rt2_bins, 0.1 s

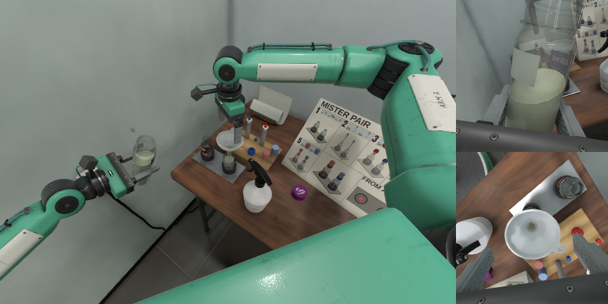R 572 -174 240, 0 0 -100, 99 12 0, 110. L 533 88 220, 45 -86 -23, -86 -35 -37, 55. Base. Head -18 49. Camera 129 -24 668, 62 -20 -76, -31 -95 0

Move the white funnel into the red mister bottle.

0 128 128 128 128 128 128 1 128 128 128 128 128 128 152 128 128 128 128 128
